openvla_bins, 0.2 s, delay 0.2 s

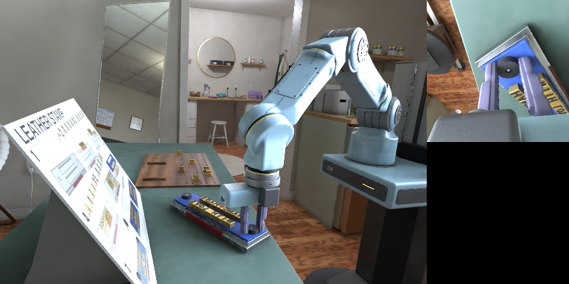R 89 167 539, -4 98 22, -95 3 -31, 23. Base. Camera 312, 4 -98 -21

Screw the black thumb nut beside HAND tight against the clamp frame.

126 129 125 126 214 146 0 128 128 128
